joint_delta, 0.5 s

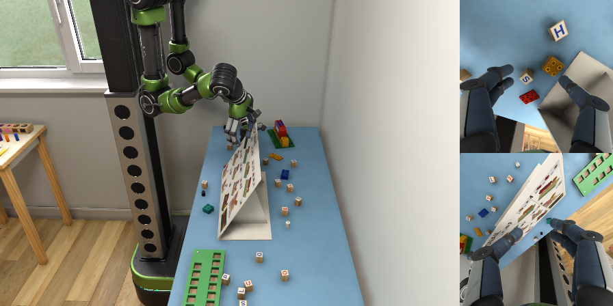R joints 34 -12 132 43 -109 114, 355 -322 1087, 1 0 -100, -64 -77 -1, 43, tips 0 -31 145, 12 30 147, -12 30 147. L joints -24 -10 82 37 -45 119, 367 39 801, 0 0 -100, 41 -91 0, 73, tips 0 46 146, 12 -44 147, -12 -45 147. Torso joints 802. Base. Camera 418 -1391 1693, -8 85 -53, 100 8 -3

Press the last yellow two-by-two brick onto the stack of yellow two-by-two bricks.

R500500500500500500501t500500500i500501500m500501500 L505519432534536450501t500500500i500500500m500500500 B500500500
